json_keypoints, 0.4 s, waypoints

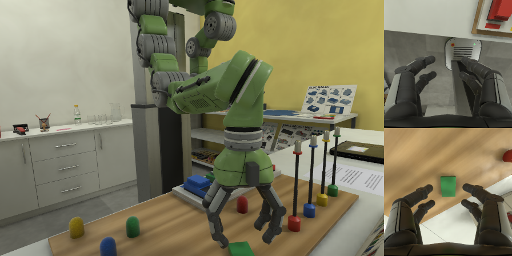R 543 -369 817, 0 0 -100, 65 76 0, 57, tips 18 -36 147, 18 36 146, -18 36 146, -18 -37 146. L 221 180 916, 0 0 -100, -4 -100 0, 49, tips 18 33 147, 18 -32 147, -18 -32 147, -18 32 147. Base. Camera 727 -676 1057, -68 71 -17, 72 69 -3
{"right": {"points": [542.5, -368.1, 936.7, 518.3, -398.0, 816.7, 567.8, -339.3, 816.7], "thumb": [18.2, -36.4, 146.7], "index": [18.4, 36.4, 146.2], "middle": [-18.4, 36.3, 146.2], "ring": [-18.4, -36.7, 146.2]}, "left": {"points": [220.7, 179.1, 1036.4, 219.6, 144.9, 916.2, 222.2, 214.2, 916.5], "thumb": [18.4, 32.8, 146.5], "index": [18.4, -32.5, 146.6], "middle": [-18.4, -32.5, 146.6], "ring": [-18.4, 32.5, 146.6]}, "base": [0.0, 0.0, 0.000]}

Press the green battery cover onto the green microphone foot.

{"right": {"points": [542.7, -366.5, 903.7, 522.1, -392.0, 783.7, 564.2, -342.1, 783.7], "thumb": [18.1, -29.4, 146.7], "index": [18.4, 30.0, 146.2], "middle": [-18.4, 29.9, 146.2], "ring": [-18.4, -30.2, 146.2]}, "left": {"points": [221.2, 178.9, 1036.4, 220.0, 144.4, 916.3, 222.6, 214.0, 916.5], "thumb": [18.4, 33.2, 147.0], "index": [18.4, -32.4, 146.9], "middle": [-18.4, -32.4, 146.9], "ring": [-18.4, 32.4, 146.9]}, "base": [0.1, 0.1, 0.000]}
